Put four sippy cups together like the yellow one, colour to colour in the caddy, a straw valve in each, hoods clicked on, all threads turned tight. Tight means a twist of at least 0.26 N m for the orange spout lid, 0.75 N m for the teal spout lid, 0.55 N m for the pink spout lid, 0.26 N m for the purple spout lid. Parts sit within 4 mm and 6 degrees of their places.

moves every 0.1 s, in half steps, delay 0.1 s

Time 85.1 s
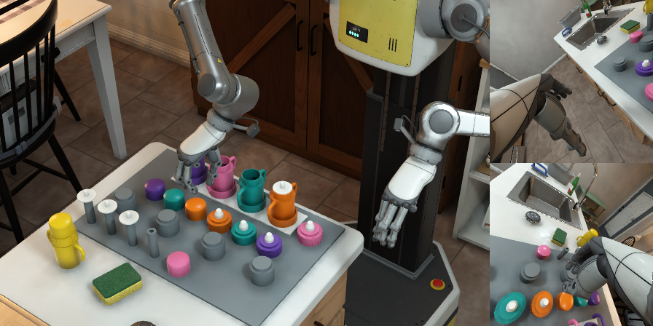C539 R463804602500600501410501456025t515530634i525571635m507571635r489543571e461708684 L570798561499600500563500578104t509510633i525388635m507387635r489387631e676758587

R380498479
R384500479
R399508482
R421522487
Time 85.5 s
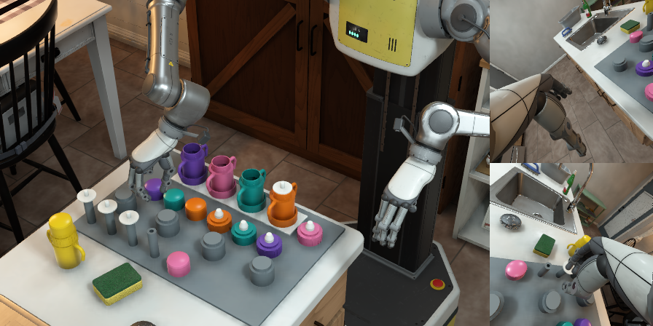C539 R437804597500600501410501456025t515530634i525571635m507571635r489543571e456715687 L570798561500600500563500578104t509510633i525388635m507387635r489387631e676758587

R447530491
R474528496
R492518499
hold
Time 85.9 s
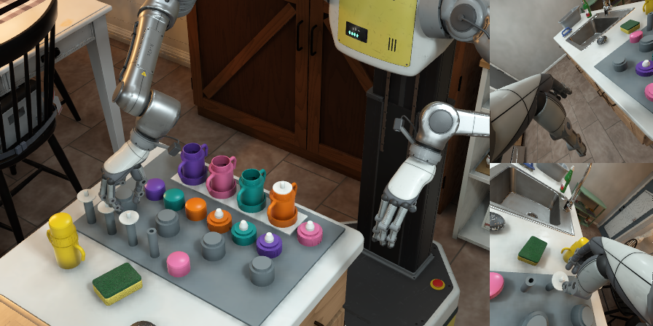C539 R424810594500600501410501456025t515530634i525571635m507571635r489543571e455724686 L570798561500600500563500578104t509510633i525388635m507387635r489387631e676758587

hold
hold
hold
R500506504t500503500i500498500m500497500
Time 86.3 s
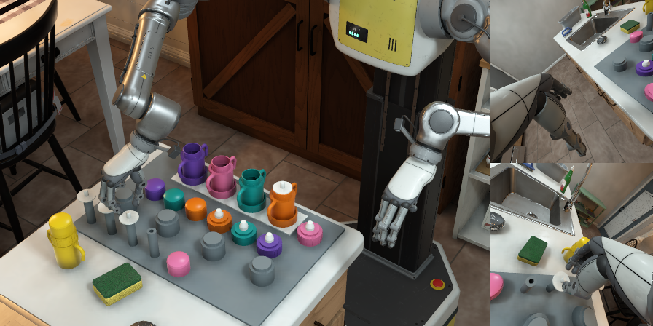C539 R424811594500600500410500456025t515530634i525571635m507571635r489543571e455724685 L570798561500600500563500578104t509510633i525388635m507387635r489387631e676758587

R500514504t501504500i500496500m500496500
R502520504t501504500m500496500
R502522504t501504500i500496500m500496500
R502518504i500496500m500496500
